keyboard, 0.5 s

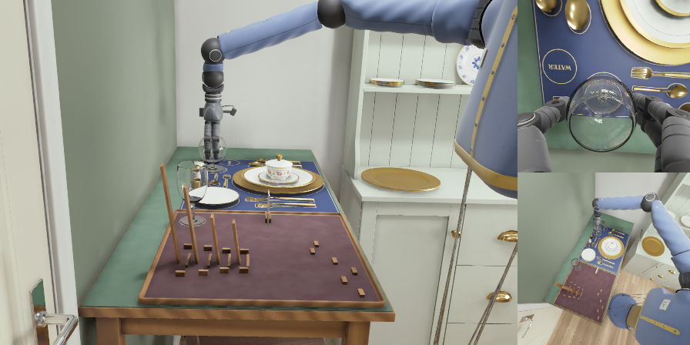R -155 426 1729, 1 100 0, 1 0 -100, 100, tips 0 -66 176, 15 56 178, -15 57 178. Base. Camera 510, 1 28 96, 100 -3 0

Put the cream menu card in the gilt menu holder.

> r60 s1 q1 z26 thumb 0 -8 0 index 0 16 0 middle 0 15 0
